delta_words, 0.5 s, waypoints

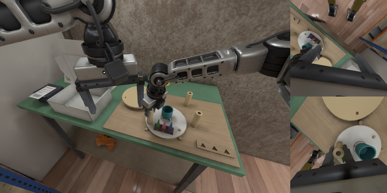R 23 380 343, -12 99 13, 74 0 68, 29. L -73 202 207, 0 100 0, -98 0 -21, 110. Base. Camera 483, 0 64 77, 100 0 0

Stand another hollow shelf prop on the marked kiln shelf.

R up 4 open 25 L right 0 B500500500
